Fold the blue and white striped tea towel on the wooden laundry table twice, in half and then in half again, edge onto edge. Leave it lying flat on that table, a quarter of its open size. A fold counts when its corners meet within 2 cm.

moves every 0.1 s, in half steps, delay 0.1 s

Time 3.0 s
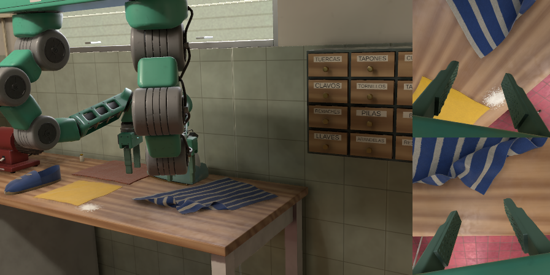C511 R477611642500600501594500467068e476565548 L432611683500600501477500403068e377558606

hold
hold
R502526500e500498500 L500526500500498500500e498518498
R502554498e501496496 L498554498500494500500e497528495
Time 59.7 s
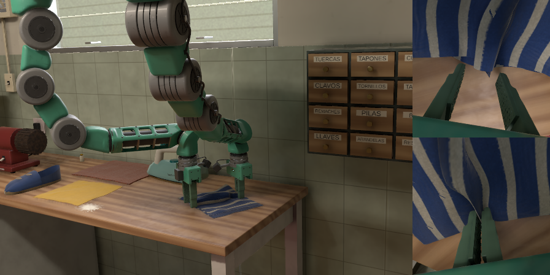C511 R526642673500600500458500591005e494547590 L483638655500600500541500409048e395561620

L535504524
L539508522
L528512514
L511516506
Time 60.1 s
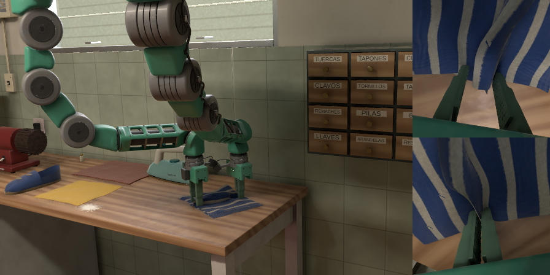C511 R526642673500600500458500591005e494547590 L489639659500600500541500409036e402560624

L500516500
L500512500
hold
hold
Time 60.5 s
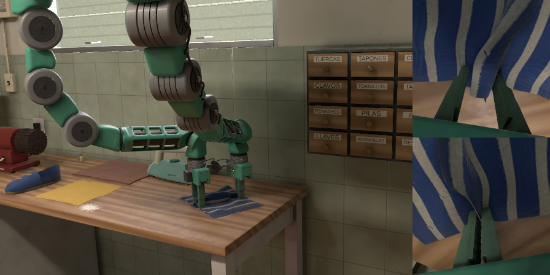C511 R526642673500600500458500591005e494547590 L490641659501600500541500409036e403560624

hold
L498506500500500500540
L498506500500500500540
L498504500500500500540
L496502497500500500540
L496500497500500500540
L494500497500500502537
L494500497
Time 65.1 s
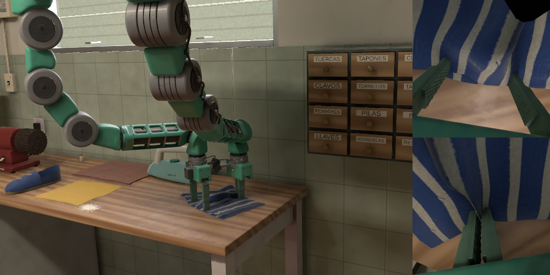C511 R526642673500600500458500591005e494547590 L491638658501600501542501409093e403560624

L494506499
hold
hold
hold
hold
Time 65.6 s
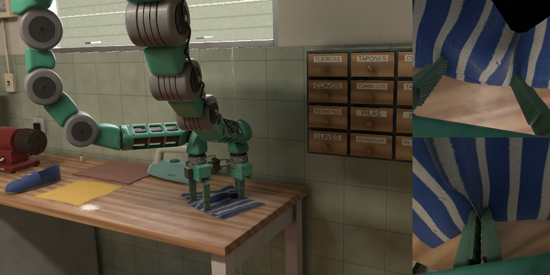C511 R526642674500600500458500591005e494547590 L490638659501600501542501409102e403560624

hold
L496502497500500502490
L496494497498500500490
L495492493498500500490
L493492491
L495498491
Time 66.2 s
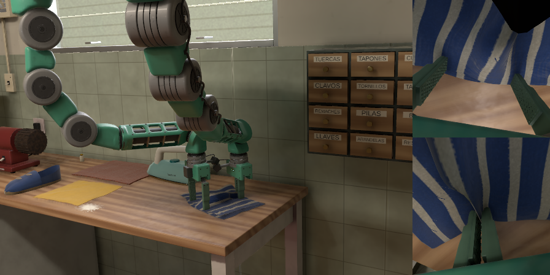C511 R526642673500600500458500591005e494547590 L490636658501600500542500409097e402560623

L497504495500500500460
L498512498
L500514500
L500516500
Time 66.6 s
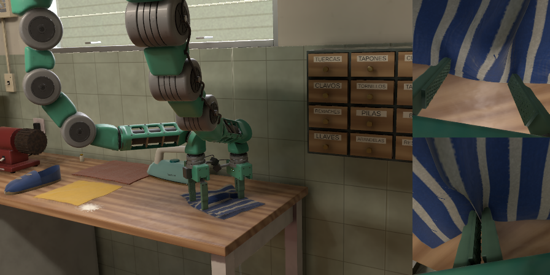C511 R526642674500600500458500591005e494547590 L489638657501600500542500409091e402560623

L500516500
L498514498
L496514497
hold
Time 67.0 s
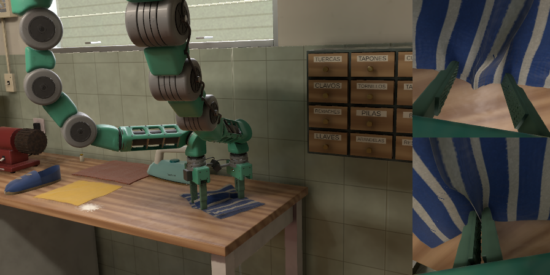C511 R526642674500600500458500591005e494547590 L490640657501600500542500409059e402560623

hold
L496506497500500502497
hold
hold
L498508498498500500496
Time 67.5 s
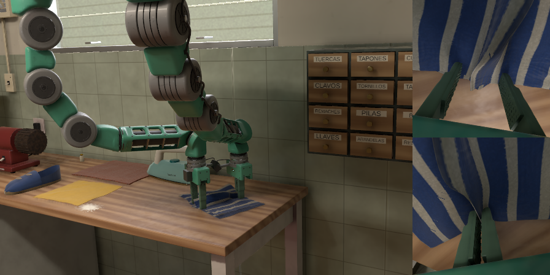C511 R526642674500600500458500591005e494547590 L490640657500600501542500409057e402560623

L498508498498500500509
hold
hold
L496508497500500500490
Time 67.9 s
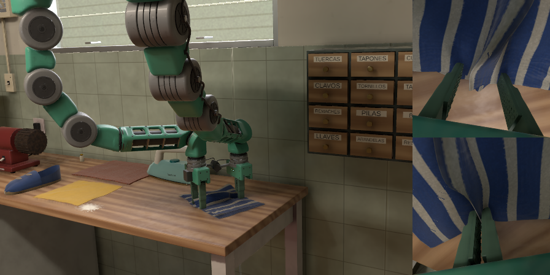C511 R526642674500600500458500591005e494547590 L490640658501600500542500409053e402560623

L496508497500500500490
L496510497500500500490
L496512497500500502490
L496514497500500502490
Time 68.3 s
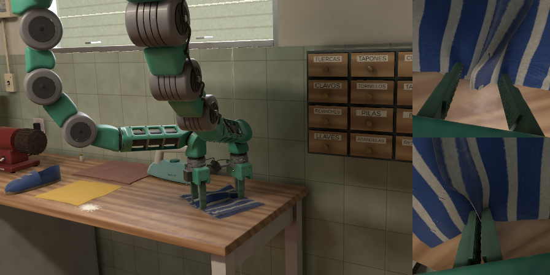C511 R526642674500600500458500591005e494547590 L490640657501600501542500409055e402560623

L496516497498500502490
L495514495498500500490
L495514495498500500490
L495514495500500500490
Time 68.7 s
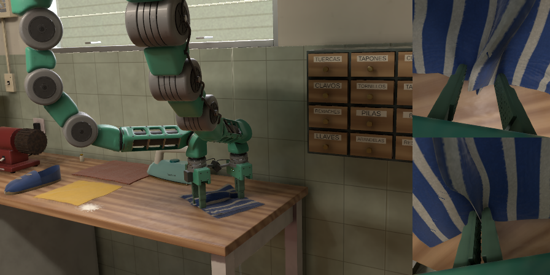C511 R526642674500600500458500591005e494547590 L490641658501600500542500409037e402560623

L494512497500500502490
L494510497500500502490
hold
hold
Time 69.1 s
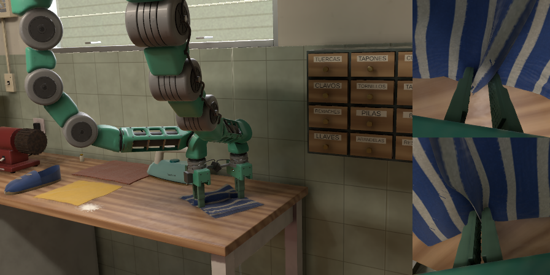C511 R526642674500600500458500591005e494547590 L490641657501600500542500409022e403560623

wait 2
L496506499500500500490
L496504499500500500490
L496504499500500500491
L498504500500502500493
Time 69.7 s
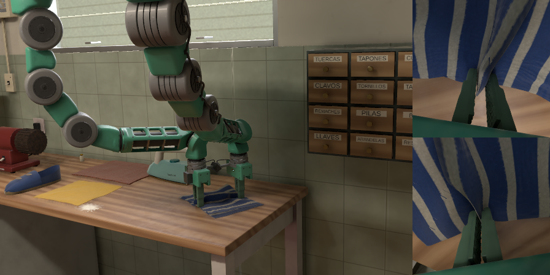C511 R526642674500600500458500591005e494547590 L490642657501600500542500409013e402560623

L498504500500502500493
L498504500500500500494
hold
hold
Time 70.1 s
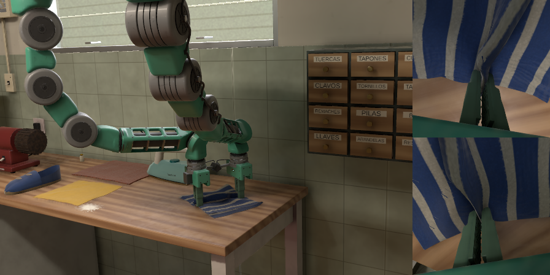C511 R526642674500600500458500591005e494547590 L489642657501600500542500409005e402560623

R499506496500500500540 L498506500500500500540
R499508496500500500540 L498508500500500500540
R499506496500500500540 L498508500500500500540
R499504496498500500540 L498508500500500500540
R499504494498500500540 L496506497500500502540
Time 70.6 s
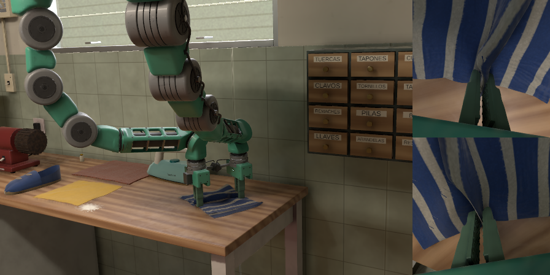C511 R526642674500600501458499591012e494547590 L490642658501600500542500409009e402560623

R497504493498500500540 L495506495500500502540
R497504493500500500538 L495506495500500502540
R495504491 L493506495
R495506491 L493506495
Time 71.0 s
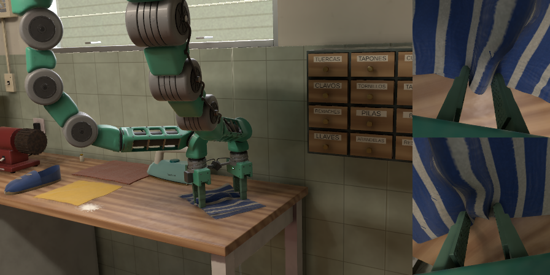C511 R526641674501600501458499591045e494547590 L490641658501600501542500409042e403560623

R496506489 L491506495
R496508489 L491508495
R498506490 L493508493
R497506491
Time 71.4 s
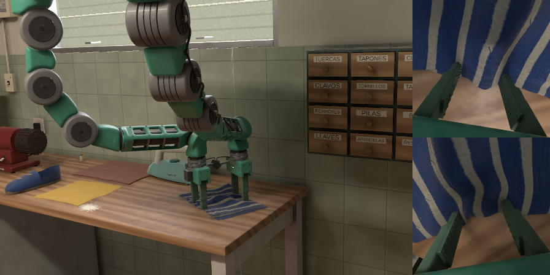C511 R526640674501600501458500591061e494547589 L490640658501600501542500409059e402560623

L493508495
hold
R497506493
L495508495
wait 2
R497504493500500500519 L495506495498500500527
L495504493496500499500
